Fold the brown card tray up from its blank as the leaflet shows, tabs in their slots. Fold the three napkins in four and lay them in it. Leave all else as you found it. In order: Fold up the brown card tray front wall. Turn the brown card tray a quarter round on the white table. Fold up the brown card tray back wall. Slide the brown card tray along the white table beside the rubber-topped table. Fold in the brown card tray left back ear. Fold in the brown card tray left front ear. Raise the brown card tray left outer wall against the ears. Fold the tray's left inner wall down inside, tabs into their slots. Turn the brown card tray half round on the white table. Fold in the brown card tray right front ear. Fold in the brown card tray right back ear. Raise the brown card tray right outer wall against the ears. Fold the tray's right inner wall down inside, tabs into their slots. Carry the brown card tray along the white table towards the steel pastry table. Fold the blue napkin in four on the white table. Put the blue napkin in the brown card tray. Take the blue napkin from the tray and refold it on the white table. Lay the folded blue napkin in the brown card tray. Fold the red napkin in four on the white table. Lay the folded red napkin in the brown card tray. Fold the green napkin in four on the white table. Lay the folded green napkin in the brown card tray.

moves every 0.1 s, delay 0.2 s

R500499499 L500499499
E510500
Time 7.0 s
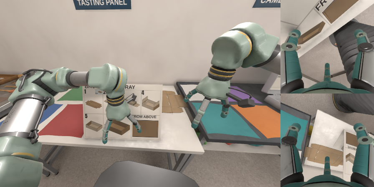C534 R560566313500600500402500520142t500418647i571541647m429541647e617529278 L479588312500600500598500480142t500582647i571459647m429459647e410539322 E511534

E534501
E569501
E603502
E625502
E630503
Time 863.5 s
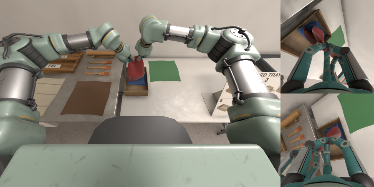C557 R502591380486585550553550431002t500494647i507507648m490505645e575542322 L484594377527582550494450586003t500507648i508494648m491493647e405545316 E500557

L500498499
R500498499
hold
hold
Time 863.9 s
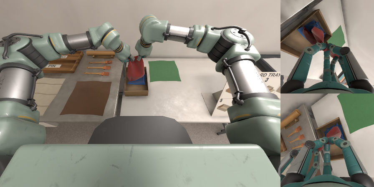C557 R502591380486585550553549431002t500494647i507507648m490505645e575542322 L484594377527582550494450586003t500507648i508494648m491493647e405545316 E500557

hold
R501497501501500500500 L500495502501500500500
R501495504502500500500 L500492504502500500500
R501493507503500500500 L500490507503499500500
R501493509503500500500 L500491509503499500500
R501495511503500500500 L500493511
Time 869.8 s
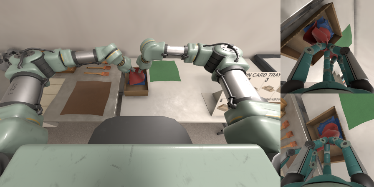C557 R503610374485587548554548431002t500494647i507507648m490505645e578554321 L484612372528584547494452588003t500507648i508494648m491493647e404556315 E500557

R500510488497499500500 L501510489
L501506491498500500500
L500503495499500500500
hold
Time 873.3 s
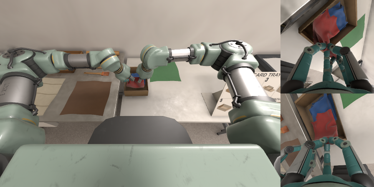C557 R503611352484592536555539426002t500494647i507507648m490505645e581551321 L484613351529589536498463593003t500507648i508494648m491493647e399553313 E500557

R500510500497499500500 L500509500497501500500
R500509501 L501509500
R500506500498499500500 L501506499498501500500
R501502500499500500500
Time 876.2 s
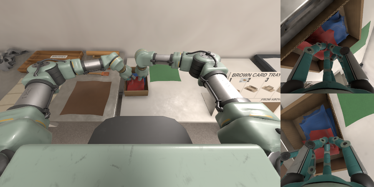C557 R503632374500595533561526425002t500494647i507507648m490505645e566562323 L485632371532589532498466594003t500507648i508494648m491493647e407566315 E500557

hold
hold
R500501500 L500501500
R500505503 L500505502500500499500
R500508504 L501508504
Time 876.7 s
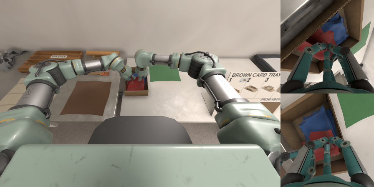C557 R503633374500594533561526425002t500494647i507507648m490505645e565563323 L485633372532589532498466594003t500507648i508494648m491493647e407567315 E500557

R500509505 L501509505
R500508505 L501508505
R501507505 L501508504
R501505503 L501505502
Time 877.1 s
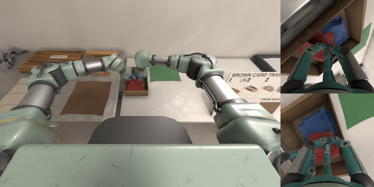C557 R503635376500595533561526425002t500494647i507507648m490505645e563565322 L485635373533589532498467594003t500507648i508494648m491493647e408569315 E500557

hold
hold
hold
hold
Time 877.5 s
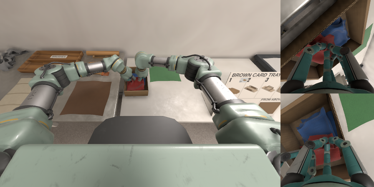C557 R503638378500594533561526425002t500494647i507507648m490505645e562567322 L485638375533589532498467594003t500507648i508494648m491493647e410570315 E500557

hold
Rm514493492 Lm516511489
Rt500509494i488490491m510495495 Lt500490494i487508491m511508493
Rt500497498i500497497m501500499 Lt500502497i499502496m501502497
Rt500489499i508501499m496504501 Lt500510499i506497499m494498500
Rt500488500i509503500m494505502 Lt500511499i508496499m493497500
Rt500490500m494505502 Lt500510500m493497501
Rt500496500m497502501 Lt500503501i506497501m497499501
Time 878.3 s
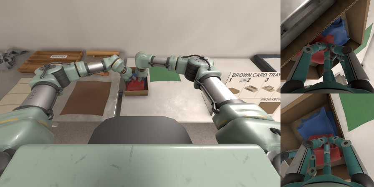C557 R503638377500594533561526425005t500490646i509506646m489505645e562567322 L485638375533589532498466594006t500510646i509495646m490494645e410570315 E500557

Rt500499500 Li505497501
Rt500501500 Lt500499500
Li504498501
hold
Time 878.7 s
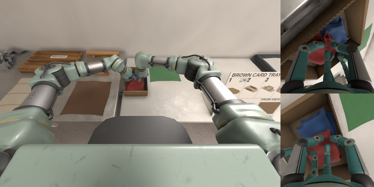C557 R503638377500594533561526425020t500481646i514508646m484509647e562567322 L485638375533589532498466594020t500519647i515491646m484491647e410570315 E500557

Ri503502500
Ri503502501 Li502499501
Ri504503501
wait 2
R501492498i504503501 L500494498i501499500
R501486497 L500487497
R502479497 L500480496
R503475495t500495500i505503500m496502500 L500475495t500505501i503498500m496498500
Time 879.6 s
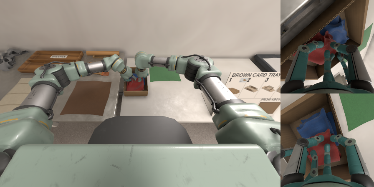C557 R503637377500594533561526425021t500482646i516509646m484509647e562567322 L485637375532589532498467594021t500518646i517490647m484491647e410570315 E500557

R505470494i503501500 L499471494m496497500e495482502
R507467492i501500500 L498466492t500504500i502499500e492477501
R510463491 L496462491
R512461489 L495460489
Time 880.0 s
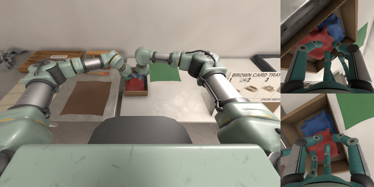C557 R504629376500594533561526425029t500478646i520512647m481511647e564562323 L484630373533589533498466594028t500522647i520488647m481489647e408566315 E500557

R513459489 L494459489
R513460489 L495460489
R509471492 L496471492
R505483495
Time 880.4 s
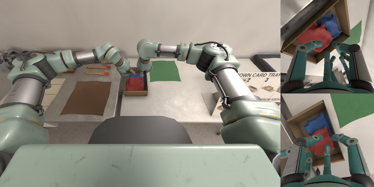C557 R508617373500594533561526425030t500477646i520511647m480511647e570554323 L482617370533589533498466594030t500523646i520488647m480488647e404558315 E500557

hold
hold
hold
hold
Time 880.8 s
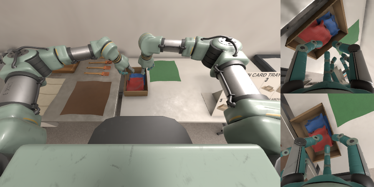C557 R509612372500594533561526425030t500477646i520511647m480511647e573549323 L482612369533589532498466594030t500523646i520488647m480488647e402554314 E500557

R508498501498500500500t500493500i506504500m494504500 L504497500497493500500t500507500i506497500m494497500
R516497504496499500500 L506496502495485500500
R523496507495499500500m495503500 L509495504492479500500
R525495508495498501500 L510495505492478501500
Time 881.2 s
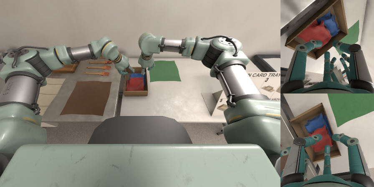C557 R510612372500595532561525425036t500473646i522513647m478513647e573549323 L482612369532589532495468595036t500527647i522487647m478487647e402554314 E500557

R525495507495498501500 L510494506491478501500
R524495507495498500500 L510494505491478501500
R524495507495498500500 L509494505491477500500
R523495507494498500500 L509495505492477500500
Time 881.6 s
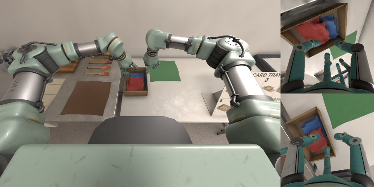C557 R518611375499597526562521425043t500470646i526515647m475515647e577549322 L484611371523592530472477593043t500530647i526485647m475485647e408552318 E500557

R523495508494498500500 L508495505492477501500
R523496507494498500500 L509495505492478501500
R523496507495498500500 L509495505491478501500
R524495507495499500500 L509495505491478500500
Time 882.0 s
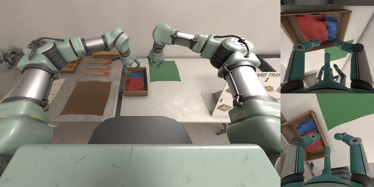C557 R526609377499598520564516425043t500470646i526515647m474515647e581548321 L487609373516595526448486584043t500530647i526485647m475485647e416550321 E500557

R524495507495499500500 L508495505491477500500
R523495507495499500500 L508495505491477500500
R523495507495498500500 L508495506492477501500
R523495507495498500500 L508495506492478501500
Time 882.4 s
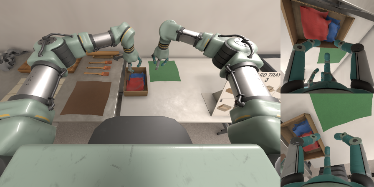C557 R533608380498599514565512425043t500470646i526515647m474515647e582548320 L490608375509598519428493570043t500530647i526485647m475485647e425548323 E500557

R523495508495498500500 L508495506492478501500
R523496507495498500500 L508495505491478500500
R522496507495498500500 L508495505491478500500
R521496506495498500500 L507495504492479500500
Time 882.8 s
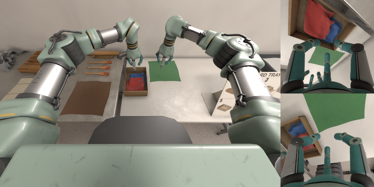C557 R541607383498600508567507426043t500470646i526515647m474515647e583548320 L492607377504599511413498550043t500530647i526485647m475485647e434547325 E500557

R515496504 L505496503495485500500
hold
L500498499499497500500
hold
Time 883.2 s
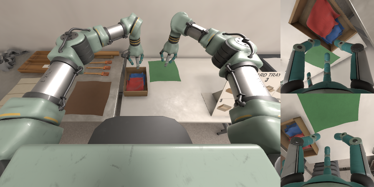C557 R547607385497600502568504427043t500470646i526515647m474515647e582548320 L495606379503600503404502529043t500530647i526485647m475485647e443546325 E500557

L499498498500500500500
R499498498500500500500
L499499498
B500499500
B500491496
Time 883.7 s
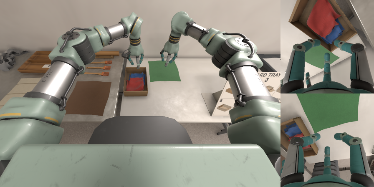C557 R548607385497600502568503427043t500470646i526515647m474515647e582548320 L495606379503600502404502528043t500530647i526485647m475485647e444545326 E500557

B501477489
B502463482
B502454479
B502454479
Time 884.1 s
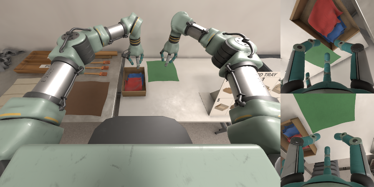C557 R548606385498600502569503427043t500470646i526515647m474515647e585548320 L496606379504600503404503528043t500530647i526485647m475485647e447545326 E500557

B502463483
B501480490
hold
hold
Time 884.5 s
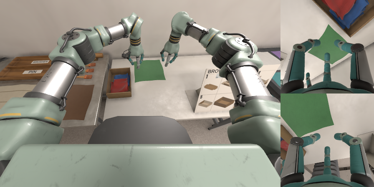C557 R546607385496600502568504427044t500470646i526515647m474515647e576548320 L494606379501600502404501528043t500530647i526485647m474485647e439545325 E500557

hold
hold
hold
R509501499
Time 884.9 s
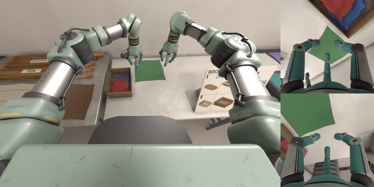C557 R547606385498600502569503427044t500470646i526515647m474515647e583548321 L495606379504600503404503528043t500530647i526485647m474485647e445546326 E500557

hold
R498498498
hold
hold
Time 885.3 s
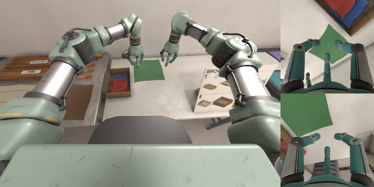C557 R548607385497600502568504427044t500470646i526515647m474515647e581548320 L495606379502600502404501528043t500530647i526485647m474485647e443545325 E500557

hold
hold
R500500498 L500500498
R500505498e494508502 L499505498e504508500
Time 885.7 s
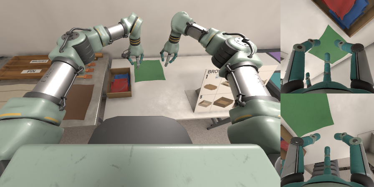C557 R548606385497600502568503427044t500470646i526515647m474515647e582548320 L495606379503600503404502528043t500530647i526485647m474485647e445545325 E500557

R499513498e494517502 L498514498e504517500
R498523498e494527502 L498524498e505527500
R499531498e494533502 L499531498e505533500
R499531498e494532502 L499531499e505532501
